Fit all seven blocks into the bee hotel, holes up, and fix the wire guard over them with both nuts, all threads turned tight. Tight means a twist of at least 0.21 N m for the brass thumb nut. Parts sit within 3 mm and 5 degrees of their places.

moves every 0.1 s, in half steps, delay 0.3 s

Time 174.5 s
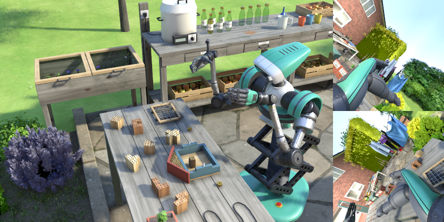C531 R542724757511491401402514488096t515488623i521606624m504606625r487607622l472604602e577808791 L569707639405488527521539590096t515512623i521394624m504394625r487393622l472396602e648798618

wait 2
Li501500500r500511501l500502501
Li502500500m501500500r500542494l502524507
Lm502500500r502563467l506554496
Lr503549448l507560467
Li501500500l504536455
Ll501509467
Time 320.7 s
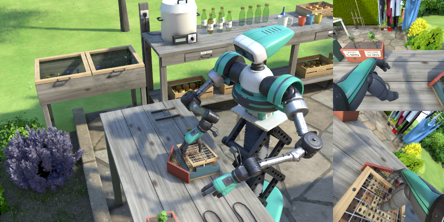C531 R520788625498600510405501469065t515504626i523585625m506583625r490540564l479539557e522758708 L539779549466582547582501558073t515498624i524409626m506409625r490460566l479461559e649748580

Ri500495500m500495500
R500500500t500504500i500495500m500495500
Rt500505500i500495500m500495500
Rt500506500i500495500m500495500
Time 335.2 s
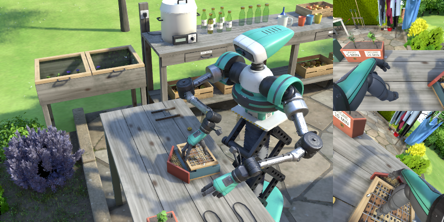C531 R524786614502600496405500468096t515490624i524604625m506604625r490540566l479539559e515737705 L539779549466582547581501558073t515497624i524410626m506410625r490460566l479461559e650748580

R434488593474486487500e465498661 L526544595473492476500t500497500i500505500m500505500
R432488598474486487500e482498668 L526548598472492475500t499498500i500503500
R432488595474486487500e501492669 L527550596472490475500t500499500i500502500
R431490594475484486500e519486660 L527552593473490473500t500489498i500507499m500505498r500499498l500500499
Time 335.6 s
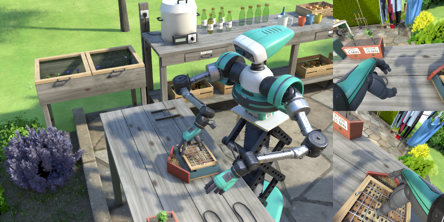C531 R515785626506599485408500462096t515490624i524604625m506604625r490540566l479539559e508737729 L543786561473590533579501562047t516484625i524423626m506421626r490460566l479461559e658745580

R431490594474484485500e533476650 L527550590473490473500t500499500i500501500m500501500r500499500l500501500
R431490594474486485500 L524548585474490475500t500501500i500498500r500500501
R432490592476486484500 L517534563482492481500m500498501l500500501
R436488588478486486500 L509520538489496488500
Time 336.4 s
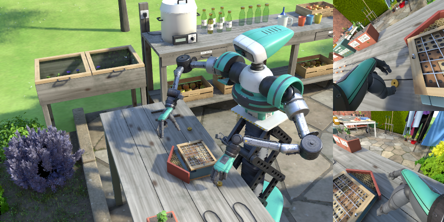C531 R489780663530584455417500444096t515490624i524604625m506604625r490540566l479539559e519729780 L553803590499600500570500571041t515481624i524425625m506425625r490460566l479461560e653755583

R500500500500500500500
hold
hold
hold
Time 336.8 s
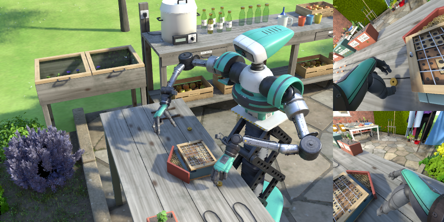C531 R486779666533582453419500442096t515490624i524604625m506604625r490540566l479539559e520728781 L553804590500600500570500571041t515482624i524425625m506425625r490460566l479461560e653755583

L500500500
R501500499
R503502500
R503502500
hold
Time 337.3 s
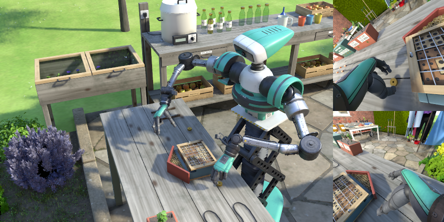C531 R486779666533582453419500442096t515490624i524604625m506604625r490540566l479539559e520729781 L553804590500600500570500571041t515482624i524425625m506425625r490460566l479461560e653755583

hold
L503512500499500499500
L504524498
L505532497
L505530494500498500500
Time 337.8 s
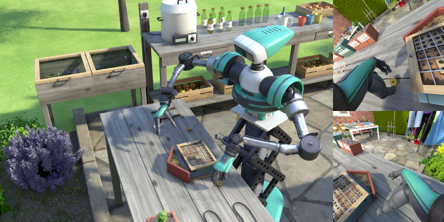C531 R487779666533582453419500442096t515490624i524604625m506604625r490540566l479539559e520729781 L553804590500600500570500571041t515482624i524425625m506425625r490460566l479461560e653755583

L504526498
L503518500
L500514500
L500510500
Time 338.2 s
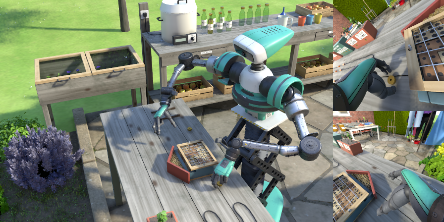C531 R487779666533582453419500442096t515490624i524604625m506604625r490540566l479539559e520729781 L554810590500600500570500572041t515482624i524425625m506425625r490460566l479461560e653757584

L501510501
hold
Li500499500
Lm500498500
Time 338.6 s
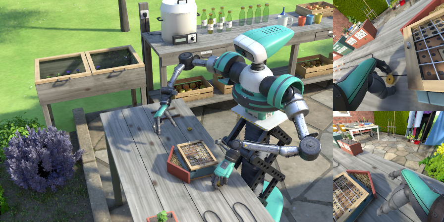C531 R487779666533582453419500442096t515490624i524604625m506604625r490540566l479539559e520729781 L554811590500600500570500572041t515482624i523425625m506426625r490460566l479461560e653757584

Lt500497500i500502500m500502500
L501502501t500495500i500504500m500504500
L501496501
L501494501t500496500i500504500m500504500
Lt500497500i500504500m500504500
Lt500497500i500504500m500504500
L500498500t500497500i500504500m500504500
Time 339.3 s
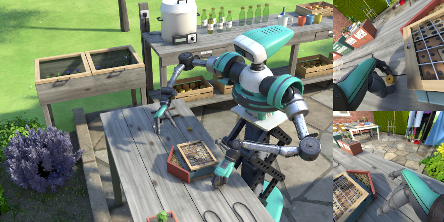C531 R487779666533582453419500442096t515490624i524604625m506604625r490540566l479539559e520729781 L554811590500600500570500572033t515477624i523429625m506430625r490460566l479461560e653757584

Lt500496500i500504500m500504500
Lt500496500i500504500m500504500
Lt500499500i500504500m500504500
Li501500500m501500500
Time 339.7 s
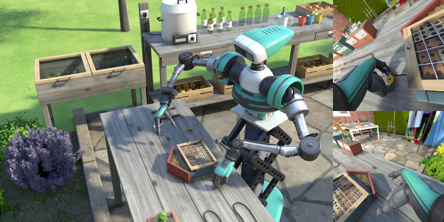C531 R487779666533582453419500442096t515490624i524604625m506604625r490540566l479539559e520729781 L554810590500600500570500572024t515474624i523434625m506435625r490460566l479461560e653757584

Lt500493498i500502499m500502499r500500499l500500499
Lt501487497i499504499m500504498r500500497l500500497
R501500499t500505501i500496500m500497500 L500498500t501485496i499506498m499506497l501500497
R508502497500502500500t500511501i500491501m500491500 L499490501r500500497
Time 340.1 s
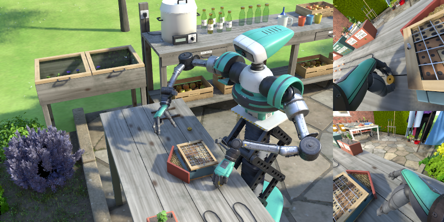C531 R487779666533582453419500442096t515490624i524604625m506604625r490540566l479539559e520729781 L554810590500600500570500572022t515473624i524436625m506436625r490460566l479461560e653757584

R522504493501506501500t500514500i500487500m500488500 L493476505500498500500i499507498m500507498r500500497l501499497
R549508484503514505500t500511500i500488500m500488500 L478448518500488500500m500507498r500500497
R572512476503520508500t500510500i500489500m500488500 L462422534500480500500r500500497l500500498
R587514468504524511500i500495500m500489500 L451412547500474500500r500500497l500500498e404518509
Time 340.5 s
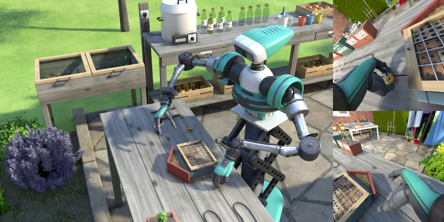C531 R489780665532582453417500443079t515501625i524594626m506595625r490540566l479539559e520729782 L553809590500600500569500572020t515471624i524436625m506436625r490460562l479461556e653757584

R590514465504524511500t500505500i500496500m500495500 L444416552499470499500e386516517
R585514461502524510500t500504500i500496500m500497500 L442430550499470499500r500499498l500499498e381512526
R577512464503524508500i500498500m500498500 L446446549500472500500e393508531
R560508478502518507500t501514498i500493499m500492498r500501498l500500498 L461464535500478500500
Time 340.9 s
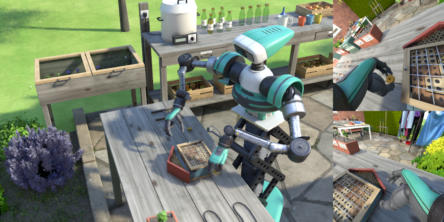C531 R505783659519585452410496456057t515511625i524584626m506582625r490540566l479539559e518733778 L544792598500600500556500583020t515472624i524436625m506436625r491460559l479460553e635760586

R539502492502510504500t500502500i500498500m500498500r500501500l500500501 L477478523500488500500r499499499l500499499
R521502500t500497500m500502501r500500501l500500501
Ri500502500m500504501 L499498504
R501500501500500500500 L500500500500500500500r500499499
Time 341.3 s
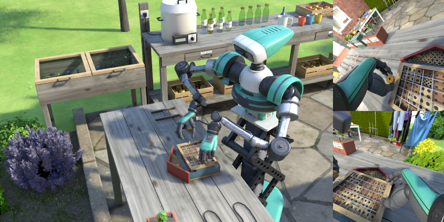C531 R517785654509587451406492468043t516520624i524578625m506577624r490541565l479539558e515740768 L536784606500600500542500591020t515472624i524436625m506436625r490459557l479459552e619761591

hold
hold
hold
hold
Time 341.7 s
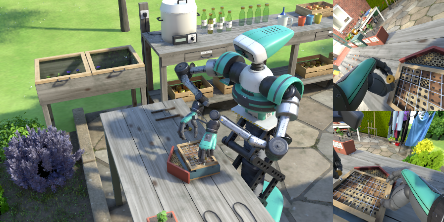C531 R518785655509587451405492469052t515513624i524580625m506580625r490540566l479539560e515740768 L536784606500600500542500591020t515472624i524436625m506436625r490458556l478458551e618761591

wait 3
R500512503 L501504501
R502526507 L503508503
R503532505 L501510501
R503528503 L500508500
R500522500 L500504500
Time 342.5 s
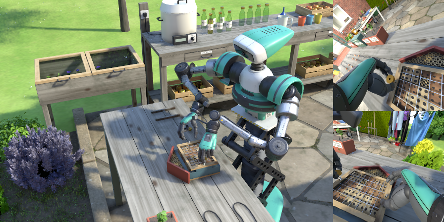C531 R518787655509587451405492469052t515513624i524580625m506580625r490540566l479539560e515741769 L536785607500600500542500591020t515472624i524436625m506436625r490458556l478458551e618762591

R500516500
R500512500e498498496
R500512500500502500500t499500500
Rt497499500
